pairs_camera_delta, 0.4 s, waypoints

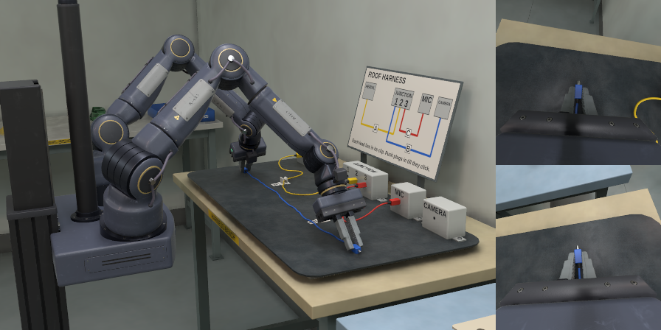R 243 181 1464, 30 90 -32, -93 21 -29, 13. L -10 8 2145, -10 62 78, 93 -21 29, 13. Base. Camera 572, -3 -97 -25

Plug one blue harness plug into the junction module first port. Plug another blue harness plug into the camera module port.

R: position x=-3 y=-45 z=-18 rotation rx=+0.0 ry=+0.0 rz=-0.1 grip=-13 | L: position x=-4 y=-44 z=-21 rotation rx=+0.0 ry=+0.0 rz=-0.1 grip=-13 | base forward=+0 left=+0 turn_left=+0.0
